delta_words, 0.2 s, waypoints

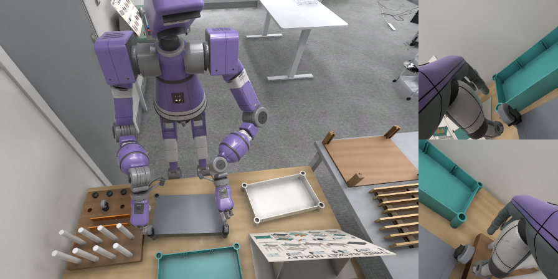R -260 861 264, -11 99 -2, 5 -1 -100, 33, tips 15 14 124, 15 80 125, 6 44 67, -10 41 60. L 63 879 295, 16 92 -35, -11 37 92, 33, tips 15 -15 124, 15 -82 126, 6 -44 67, -10 -41 59. Base. Camera 989, 0 77 63, 100 0 0

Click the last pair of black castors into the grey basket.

R left 2 up 16 away 40 tipaway 1 ccw 6 tipright 1 open 2t500497500i500501500m500500505r500499504 L left 9 up 13 away 39 ccw 9 open 3t500504500i500500500m500500505r500501505
